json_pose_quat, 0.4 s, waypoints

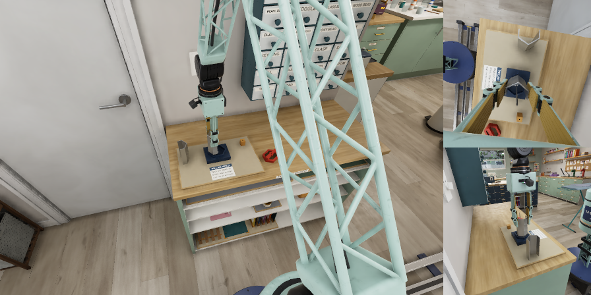R 744 59 137, 0 0 -100, 100 3 0, 57. Camera 58 190 793, 67 -17 -72, -25 -97 0
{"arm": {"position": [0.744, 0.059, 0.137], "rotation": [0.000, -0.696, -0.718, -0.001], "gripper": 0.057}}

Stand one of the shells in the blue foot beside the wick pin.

{"arm": {"position": [0.744, 0.057, 0.131], "rotation": [0.001, -0.697, -0.717, -0.001], "gripper": 0.048}}
